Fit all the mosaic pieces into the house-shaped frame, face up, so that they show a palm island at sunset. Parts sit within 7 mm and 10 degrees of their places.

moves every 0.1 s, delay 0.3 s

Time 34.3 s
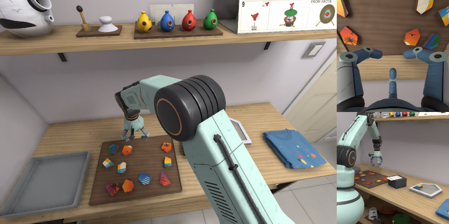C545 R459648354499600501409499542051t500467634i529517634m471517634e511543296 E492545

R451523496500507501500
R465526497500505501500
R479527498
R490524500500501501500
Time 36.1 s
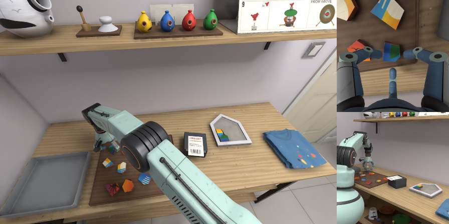C545 R424667351500600500418500557051t500467634i529517634m471517634e487579297 E492545

R500508500
R500505500
hold
R500501500
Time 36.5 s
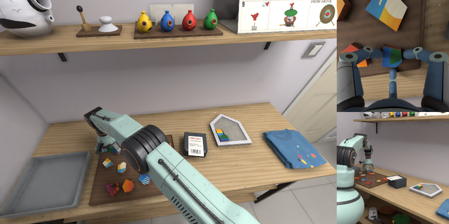C545 R425673351501600500418501557051t500467634i529517634m471517634e487583297 E492545

Rt500505498i496497498m504497498
hold
Ri496498499
Rt500497501i501501500m505497500
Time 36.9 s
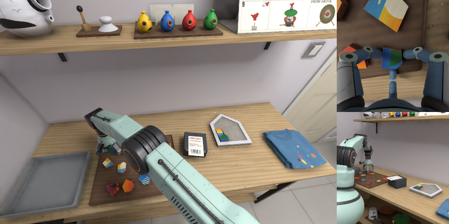C545 R425674351501600500418500557051t500467634i529517634m471517634e487584297 E492545

Rt500497501i499499499m501500499
Rt500501500i496497498m504498498
Ri494496497m504498497
Rt500504499i494497498
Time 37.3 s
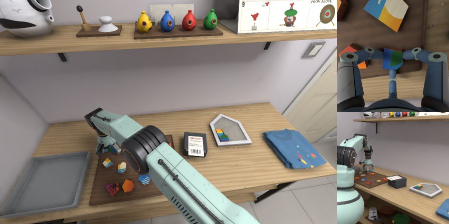C545 R425674351500600500418500557045t500469633i527516633m475514633e487584297 E492545

Rt500503498
hold
hold
R500493500i496497498
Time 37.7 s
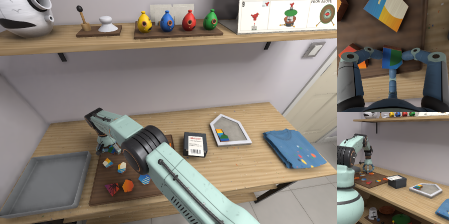C545 R425674351500600500418500557042t500469634i525515632m477513631e487584297 E492545

R500484500
R502474500
R507466501500501500500
R517462502500504500500
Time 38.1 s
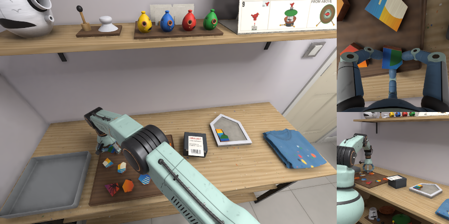C545 R425672351500600500418500557042t500469633i525515632m477513631e487583297 E492545

R529462503500506501500
R543467504499509501500
R555475505499512500500
R562486506499513500500
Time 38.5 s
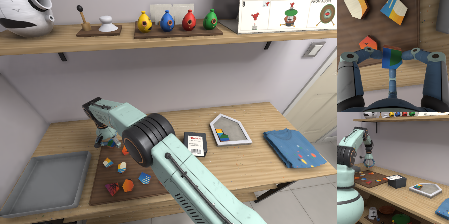C545 R430658352500600500420500560042t500469633i525515632m477513631e490571297 E492545

R564495506499513500500
R565499506499513500500
R564499506499513500500
R565499507499513500500
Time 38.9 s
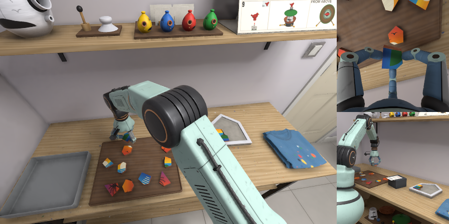C545 R454649354498600500432499573042t500469633i525515632m477513631e505550296 E492545

R565500507499513500500
R565500506499514500500
R565500506499514500500
R564500506499513500500
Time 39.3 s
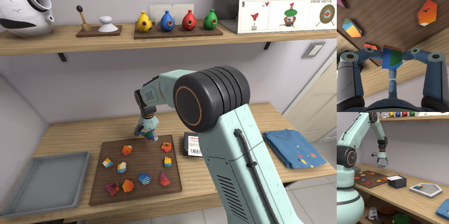C545 R482649357497600499447499585042t500469633i525515632m477513631e520539296 E492545

R564500506498513500500
R564499507499513500500
R564500506499513499500
R564500506499513499500
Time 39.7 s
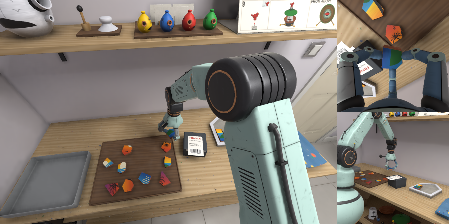C545 R510649359495600498466500594042t500469633i525515632m477513631e534533296 E492545

R564500506499513500500
R564499506499513500500
R565500507498514500500i496496498m503499500
R564500507499513500500
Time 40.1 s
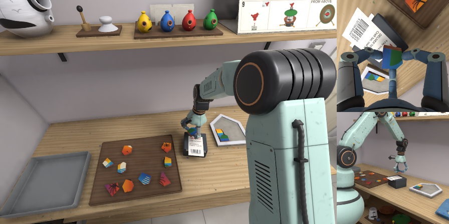C545 R538649362495600498485501599042t500469633i525515632m477513631e546531297 E492545

R564501506499513499500
R563505506499513499500
R561511506499513500500
R554520505499511500500
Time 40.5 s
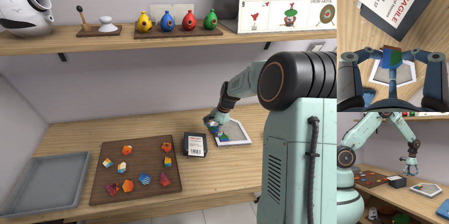C545 R566649364493600497505503600042t500469633i525514632m477513632e558532299 E492545

R542526504499508499500
R528528503499506499500
R515526501
R506521500
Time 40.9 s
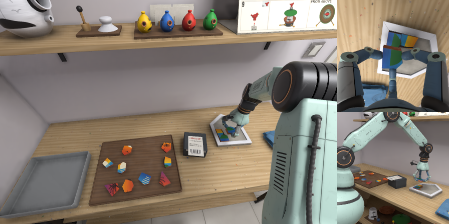C545 R591655367492600496523506597042t500469633i525514632m477513632e571539304 E492545

R501515500
R499508500
hold
R500499500501501500500
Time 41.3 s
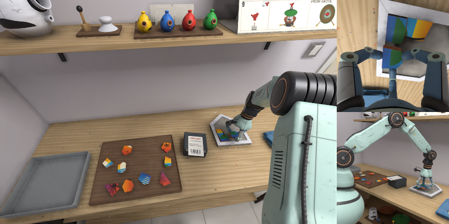C545 R597665367492600496527506596042t500469633i525514632m477513632e576547308 E492545

hold
R500500500500500500500t500503499m503498498
hold
hold
